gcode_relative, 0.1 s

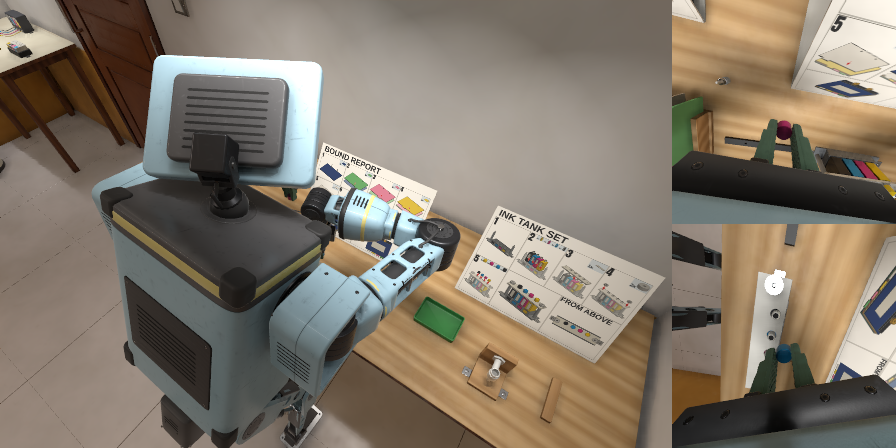R 323 -20 145, 1 0 -100, 90 43 1, 20. L 443 198 157, 0 -2 -100, -2 -100 2, 20. Base. Camera -160 -420 1037, 52 37 -77, 57 -82 -1

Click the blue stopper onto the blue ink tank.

T1 G91 G1 X-6.0 Y3.6 Z-0.5 A0.1 B0.1 C1.3 S6.0
T2 G91 G1 X0.0 Y0.0 Z0.0 A0.0 B0.0 C0.0 S6.3
